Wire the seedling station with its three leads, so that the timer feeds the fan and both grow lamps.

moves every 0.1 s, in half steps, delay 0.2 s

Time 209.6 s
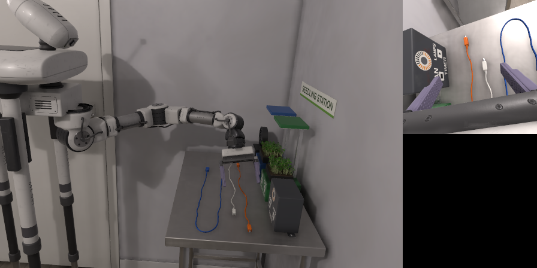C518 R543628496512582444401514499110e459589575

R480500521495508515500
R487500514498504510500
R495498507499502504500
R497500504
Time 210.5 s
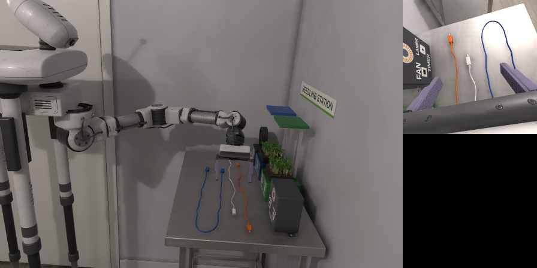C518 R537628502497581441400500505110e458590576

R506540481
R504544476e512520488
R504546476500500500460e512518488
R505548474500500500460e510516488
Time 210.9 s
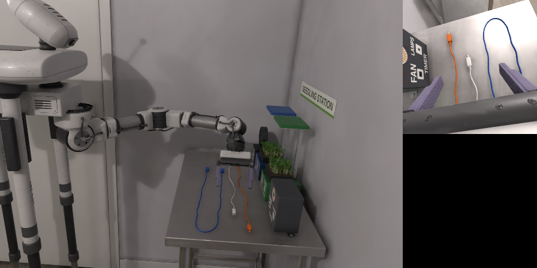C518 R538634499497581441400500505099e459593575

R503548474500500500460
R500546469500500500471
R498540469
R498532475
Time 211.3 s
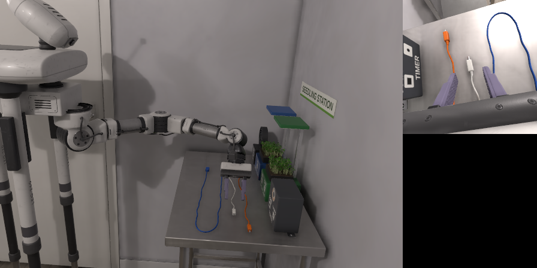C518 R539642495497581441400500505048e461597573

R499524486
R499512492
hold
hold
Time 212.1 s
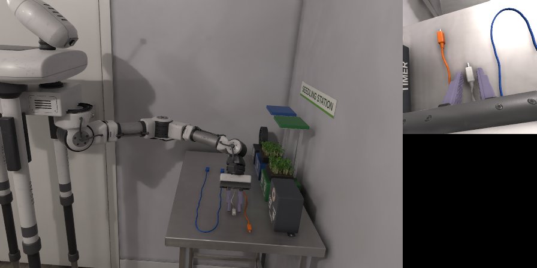C518 R538651489497581441400500505027e463602570

hold
hold
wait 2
R502498500500496500500
R502494500500492500500
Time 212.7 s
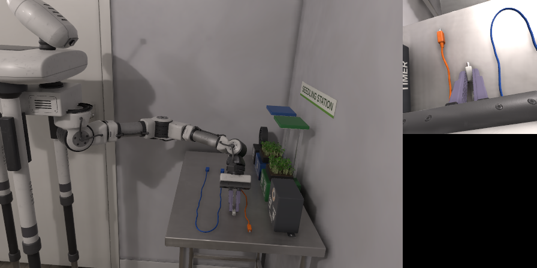C518 R538651489497581441400500505012e463602570

R504488501500482500500e492484513
R504482503500474500500e487474524
R505476505500466500500e483468527
R507476505500462500500e479470527
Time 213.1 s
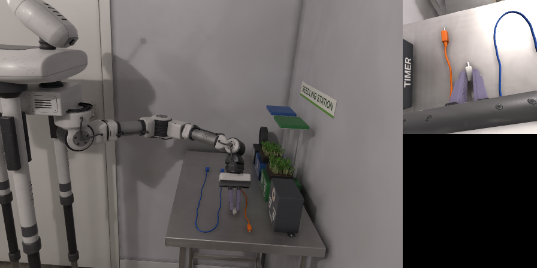C518 R539650489502581441400500496012e462601572

R509476508500460500500e482464521
R506476509500460500500e480458521
R508480512500460500500e481456517
R512478512500460500500e484452511
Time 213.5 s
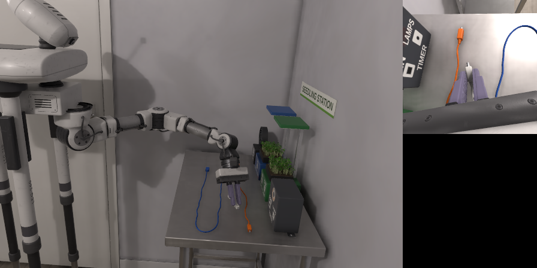C518 R540645490518581444405500469012e458593577

R512484514500460500500e487450506
R514486515500460500500e487448502
R513488517500460500500e491446496
R515490519500460500500e491446492
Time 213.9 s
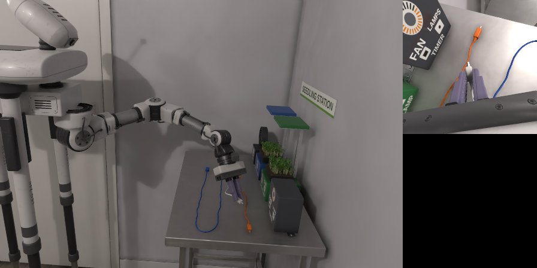C518 R543641493533581452418500443012e454584579

R516492521500460500500e494444487
R518496524500460500500e497454485
R518496524500460500500e499478492
R518498524500460500500e503494494
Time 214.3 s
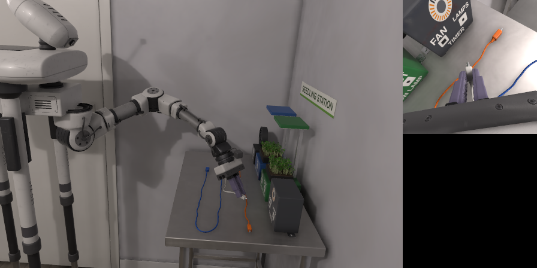C518 R545639496545581461434500425012e453573578

R520500526500458500500e507510497
R520500526500458500500e509510494
R520500526500458500500e510500490
R517498528500460500500e511488484
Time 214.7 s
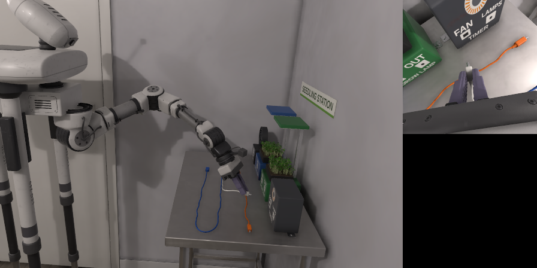C518 R550639502555581478462500408012e453571576

R516498525500464500500e509486483
R512500521500470500500e509490483
R509500516500478500500
R506498509500486500500
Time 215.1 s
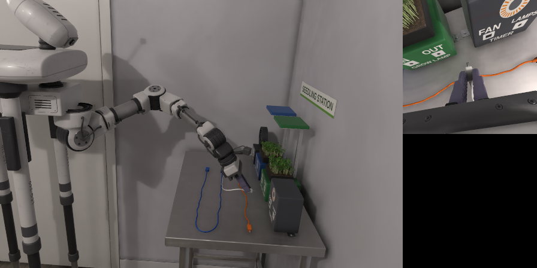C518 R553638507559580493488500401012e455570573

R503498505500492500500
hold
hold
hold
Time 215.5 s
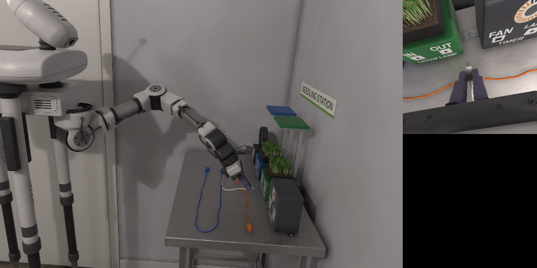C518 R554638509560580499498500400012e457569572

R502504509
R507508520
R514514535
R520516546
R526516544e498516510
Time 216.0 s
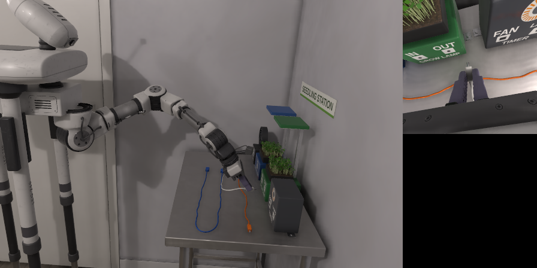C518 R555639512560580498497500400012e456570572

R530512534e504512501
R531506518e510508492
R531504510
R526502503
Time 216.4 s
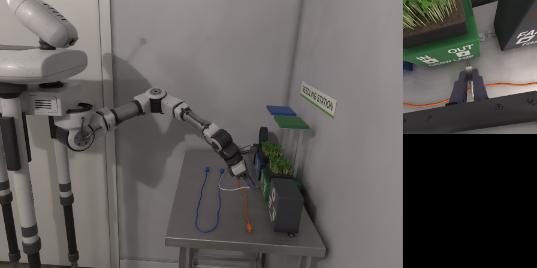C518 R560642519560580498497500400012e456573574

R520502500
R519500497
R520500500
R522500500
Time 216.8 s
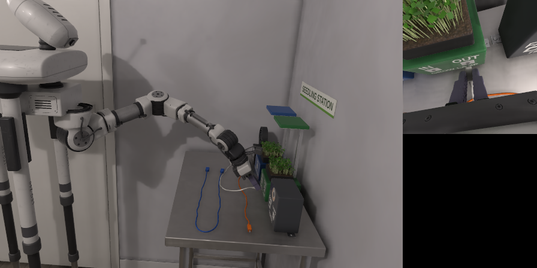C518 R566643521559580498497500400012e458575572

R522500500
hold
hold
R506500499
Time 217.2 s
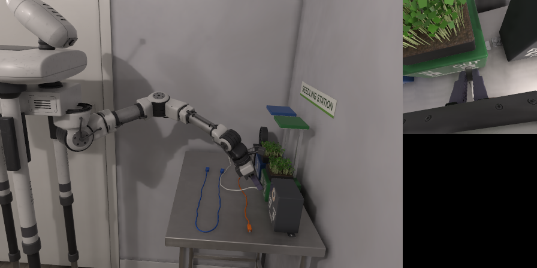C518 R567643520558581498497500400012e460576571

R498500500
R496500499
hold
hold
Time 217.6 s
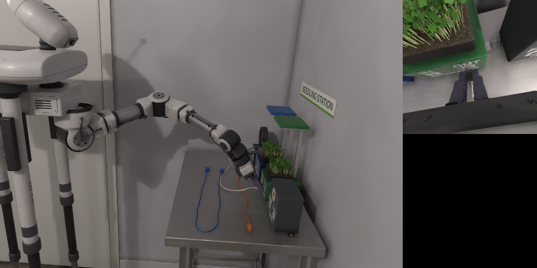C518 R567643520559580499497500400012e459576571

R500500500
R502500500500500502515
hold
hold
hold
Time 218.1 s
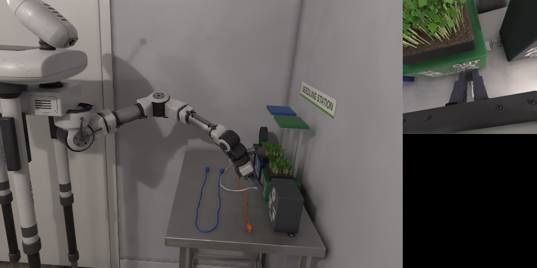C518 R567643520559581498497500400012e459577571

hold
hold
hold
hold
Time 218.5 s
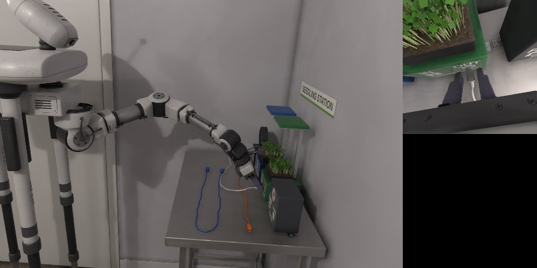C518 R568643521559581498497500400027e460577571

R496496499500504500500e496488501
R492490499500508500500e490490508
R486482497500518498500e485492517
R482476497500526498500
R479470494500532500500
R476468487498538500500
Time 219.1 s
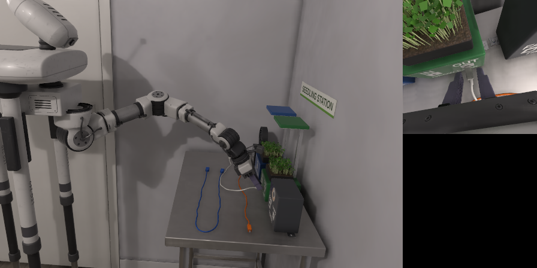C518 R566641520559581495491500400027e458575573

R475472481498540500500
R478478478500540500500
R482484468500540500500e496520509
R485490463500540500500e504524503
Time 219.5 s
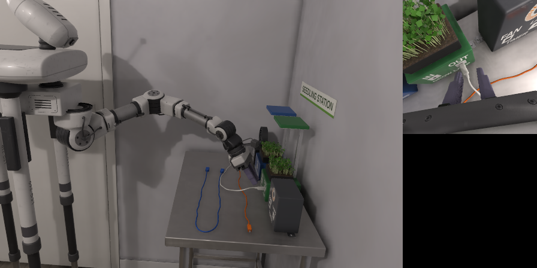C518 R561635518556580480466500406027e453576579

R486496457500540500500e509526498
R487500451500540500500
R487502449500540500500
R489502449500540500500
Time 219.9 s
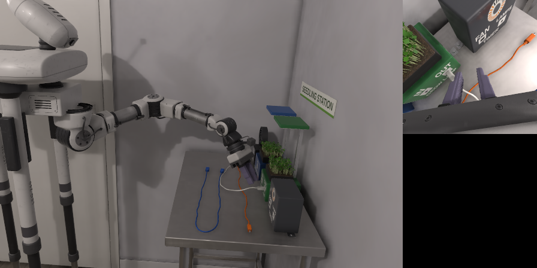C518 R558632511548580465441500419027e453581580

R489504449500540498500
R487506449498540498500e525526476
R487506449498540500500
R489506451500540500500
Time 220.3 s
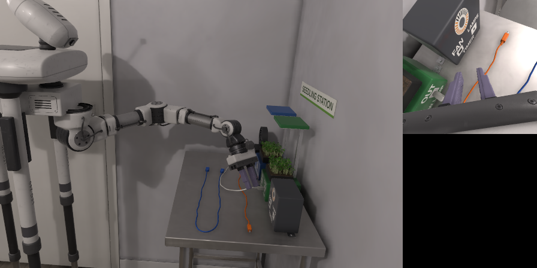C518 R555633500536580453420500439027e458588576

R489508451500540500500
R487508451500540500500
R487508451500540500500
R486508453500538500500e528512456
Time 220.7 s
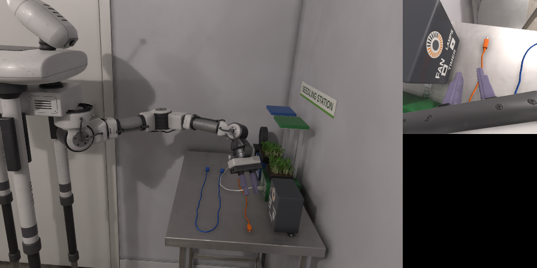C518 R553634491523580445408500461027e463593570

R490510457500534500500e524506458
R490508466500530500500
R493506474500522500500
R497502485500514500500
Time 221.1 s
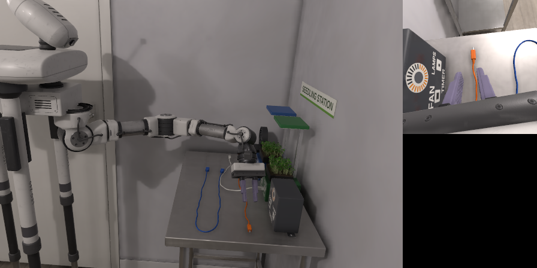C518 R550636480505580440400500491027e469596561

R499500494
hold
hold
R499508494
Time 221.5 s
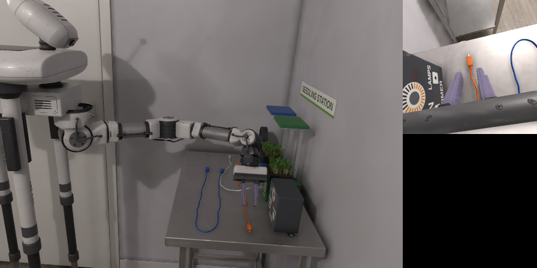C518 R549637476498580440400500503027e471598556

R499520486
R499538471
R501550464500502500500
R501550464e506522479
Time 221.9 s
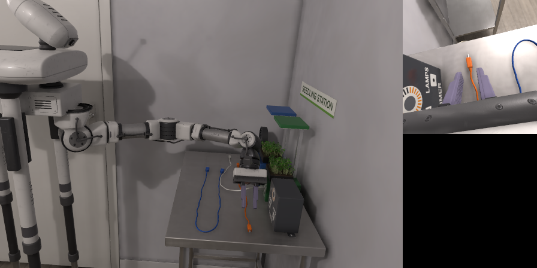C518 R549638475498580440400500503027e472599556

R500542467e506518481
R500532476e503512486
R499522484e499510494
R499512492e501506496
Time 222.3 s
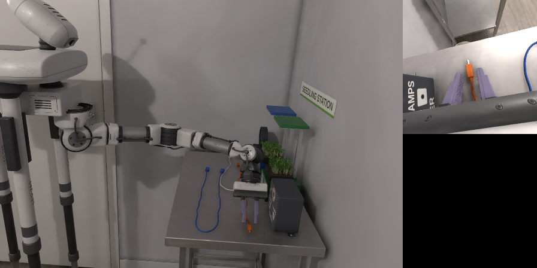C518 R549649467497580440400500504027e473603551

Re500504498
hold
R500500500500500500473
R500500500
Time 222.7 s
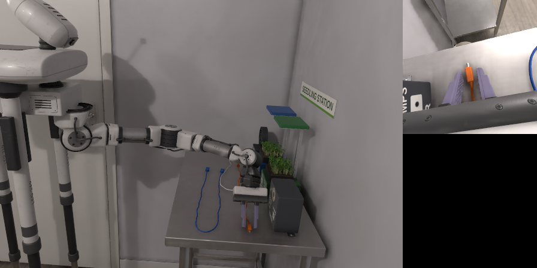C518 R549651466498580440400500503027e474605550

hold
hold
hold
hold
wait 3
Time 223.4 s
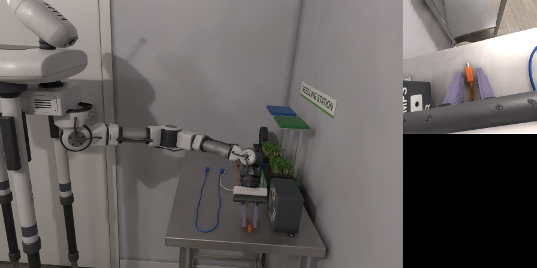C518 R549651465498580440400500503018e474605550

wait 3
R500498500500496500500
R502496500500490500500
R504490503500482500500
R504486503498474500500
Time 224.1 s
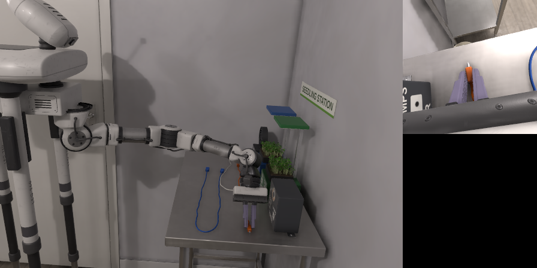C518 R549651465498580440400500503012e474605550

R506484503500468500500e486474534
R506482503500462500500
R505480505500460500500
R505480505500460500500
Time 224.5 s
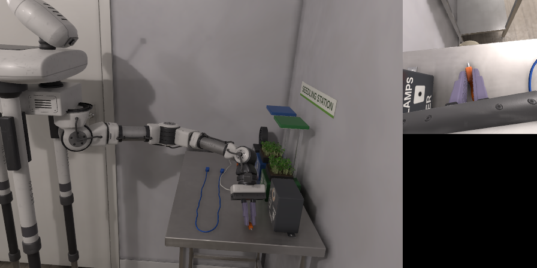C518 R550649466509580440401500485012e472602555

R505482505500462500500
R506484501500460500500
R506486501500460500500e493446507
R504484499500460500500
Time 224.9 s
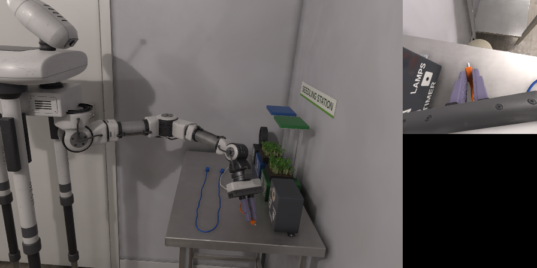C518 R551645467525580445409500458012e469595560

R504486499500460500500
R505488497500460502500
R505490497500460502500
R503490496500460500500
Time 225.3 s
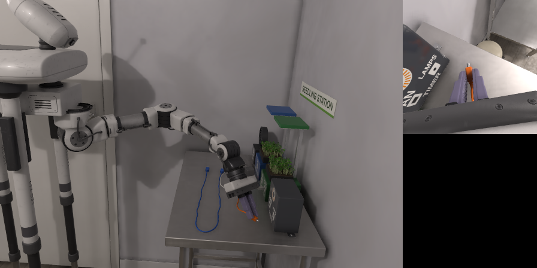C518 R552642467540580455425500434012e468584560

R501492494500458500500e503458472
R501492492500458500500e507462465
R501494492500460500500e509470463
R502496490500460500500e511480461
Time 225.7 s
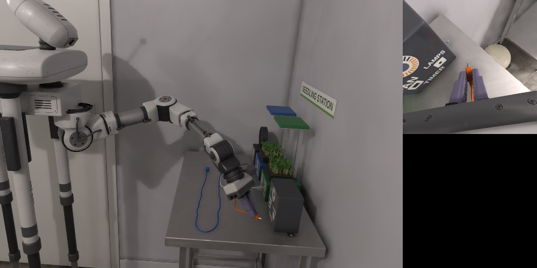C518 R553640466551580468447500415012e469576556

R502496490500460500500e512482456
R500496488500460500500e513486454
R500498490500464500500e512490456
R500498490500468500500
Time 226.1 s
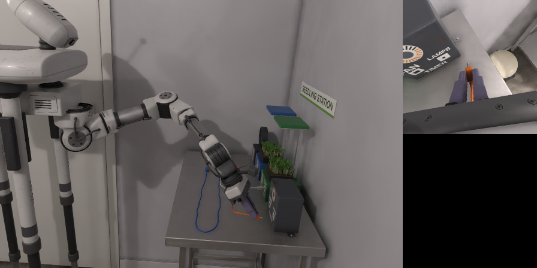C518 R553638464558579483473500404012e471571548

R499498492500478500500
R499500494500486500500
hold
R500500500
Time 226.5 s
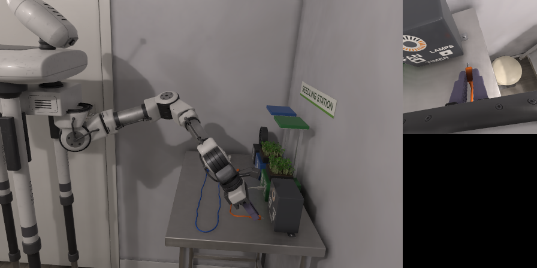C518 R553638462561579496493500400012e473569540

hold
hold
hold
hold
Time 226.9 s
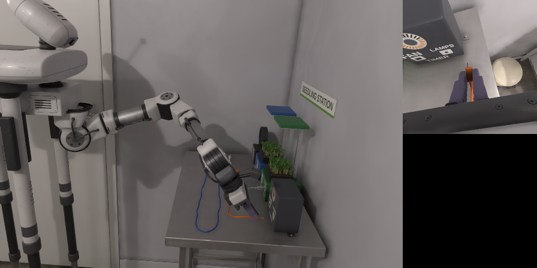C518 R553638462561579498497500400012e474570539

R502504509500498502500
R507508520
R515514537
R522518547e493506527
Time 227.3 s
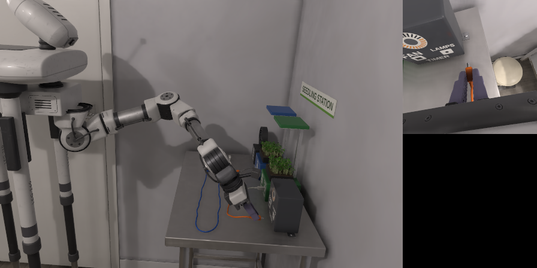C518 R553638463560580499498500400012e474570539

R526518546
R529512532
R531506518
R531504508
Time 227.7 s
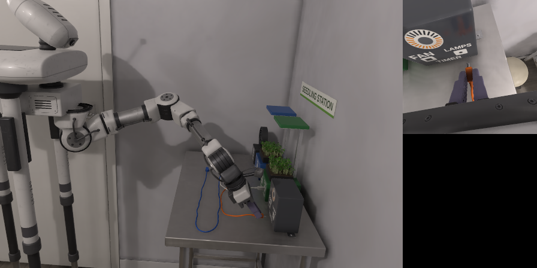C518 R558642471560580499498500400012e473571544

R526500501
R522500500
R520500500
R518500499
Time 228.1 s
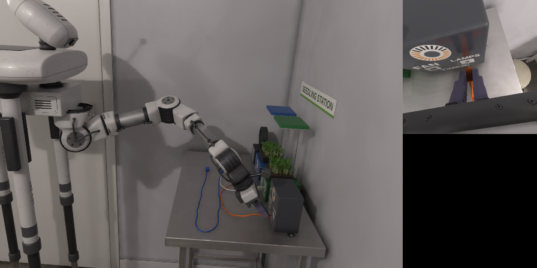C518 R564642473560580499498500400012e474574543

R522500500e504502489
R524500500
R520500500
hold
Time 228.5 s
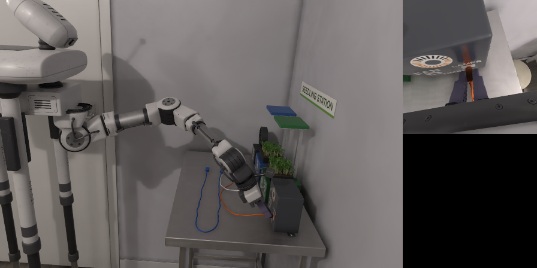C518 R566642473559581499498500400012e474576541

hold
R506500501
R500500502
R498500502
hold
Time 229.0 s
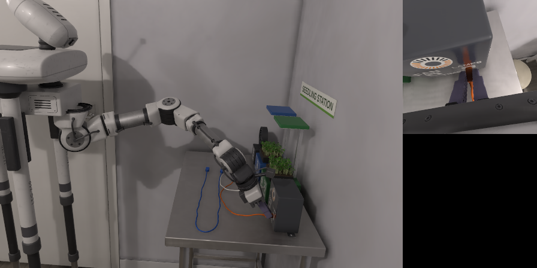C518 R566642473559580499498500400012e475575541

R498500500
hold
hold
R500500500
R502500500500500500515
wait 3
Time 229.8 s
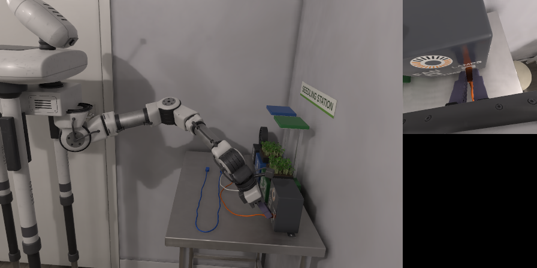C518 R566642473560580499498500400012e474575542

hold
hold
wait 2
R494492501500496500500
R487482502500492500500
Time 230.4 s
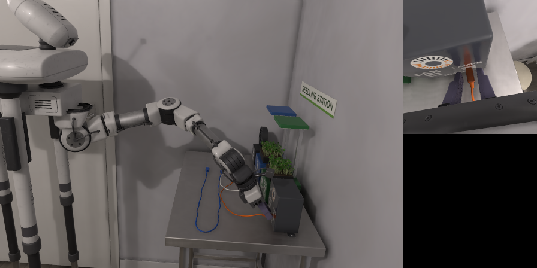C518 R566642473560580499498500400027e474575542

R475466505500484500500e492468499
R465458514500476502504
R459458535500468502500e487476518
R459468555500464500500e486490532
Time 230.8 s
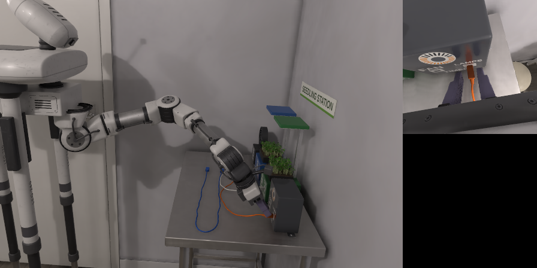C518 R564639473560580502504500400027e474572542

R465484581500462500500e485506546
R470494594500462500500e484512552
R471502602502460502500
R471502602502460502500
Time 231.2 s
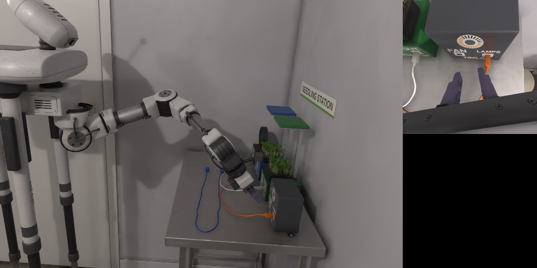C518 R555632484558580516528499404031e470569548

R471504602500462502500e473490546
R470504604500462500500e474488542
R470504604500460500500e472490542
R469506602500460502500e475496538
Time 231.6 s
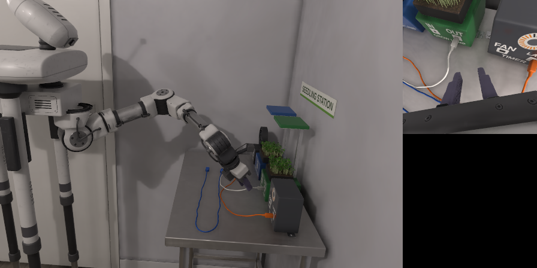C518 R549632505551580531553499415031e466570558

R469506600502462502500e473496538
R469506600502462500500e473496536
R469508600500462500500e473498536
R469508600500460502500e473500534
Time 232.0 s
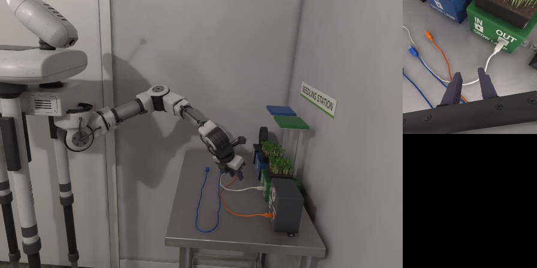C518 R543633526540580544574500433031e460568566

R469508600500460502500e474502532
R470510596500462500500e472500531
R471508588500466500500
R476506573500472500500
